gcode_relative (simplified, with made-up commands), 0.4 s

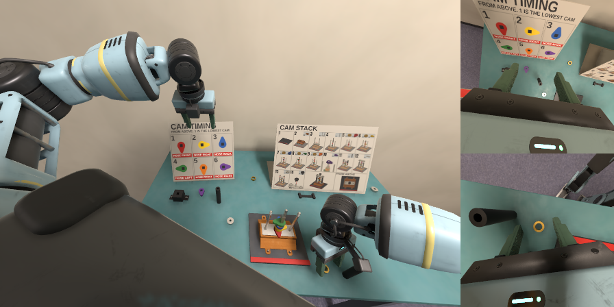R 350 -166 33, -24 -25 -94, -74 68 1, 59. L 456 340 335, 31 15 -94, 42 -91 0, 70. Base. Camera 93 39 597, 68 35 -65, 46 -89 0

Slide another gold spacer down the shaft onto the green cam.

T1 G91 G1 X-0.9 Y0.8 Z-14.1 A0.0 B0.0 C0.0 S35.7
